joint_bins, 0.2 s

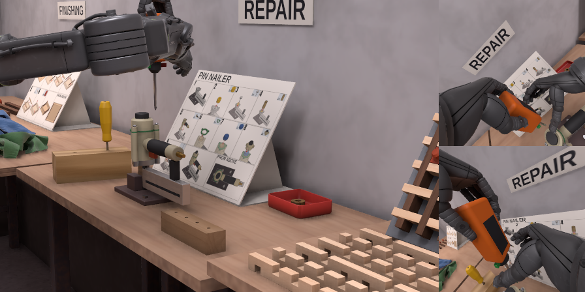R joints 106 61 -101 111 120 -24 49, 525 -89 306, -14 87 -47, 99 16 0, 71, tips 13 -3 105, 17 81 106, 4 81 105, -11 82 102, -23 82 89. L joints 141 3 -114 80 109 -68 67, 523 -70 381, 0 0 -100, -100 7 0, 35, tips 18 -13 105, 19 -62 106, 4 -59 105, -10 -56 101, -24 -55 92. Torso joints 648. Base. Camera -239 -1509 422, 53 82 -19, 84 -54 0

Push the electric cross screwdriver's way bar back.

129 126 125 130 122 132 134 225 128 128 128 128 128 128 128 128 128 128 128 128 128 128 128 128 128 128 128 128 128 128 63 128 128 128 128 128 128 128 128 128 128 128 128 128 128 128 128 128 128 128
